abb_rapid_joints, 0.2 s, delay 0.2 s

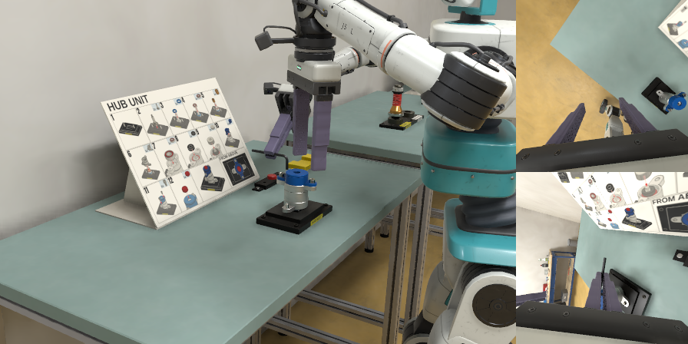R joints 84 43 -97 106 -71 29 -122, 482 25 137, 17 81 -56, -12 -55 -83, 5. L joints 122 80 -96 119 107 -108 -108, 337 369 238, 0 0 -100, 50 -86 0, 80. Torso joints 384. Base. Camera 182 1353 531, 23 -92 -31, -97 -25 2
T_ROB_R: MoveAbsJ [84.4,43.3,-96.8,106.0,-70.9,28.5,-121.6], vmax, fine, tool0;
T_ROB_R: g_MoveTo 5.3;
T_ROB_L: MoveAbsJ [121.7,80.1,-96.4,119.3,107.5,-108.5,-108.0], vmax, fine, tool0;
T_ROB_L: g_MoveTo 80.5;
Set_torso [384.0];
Set_base [0.0,0.0,0.0];

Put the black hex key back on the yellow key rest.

T_ROB_R: MoveAbsJ [92.5,44.1,-97.1,98.0,-65.2,62.9,-141.5], vmax, fine, tool0;
T_ROB_R: g_MoveTo 0.0;
Set_base [0.0,-0.1,0.0];
